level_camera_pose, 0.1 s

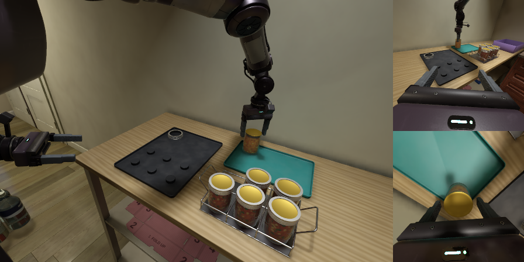R 250 379 690, 0 100 0, -98 0 -20, 88. L -356 320 467, 93 17 33, 34 0 -94, 100. Base. Camera 476, 1 48 88, 100 -3 0
R563595422500600500402500480088 L411580367593517533534500406100 B500500500

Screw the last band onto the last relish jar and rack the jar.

R563593422500600500402500480088
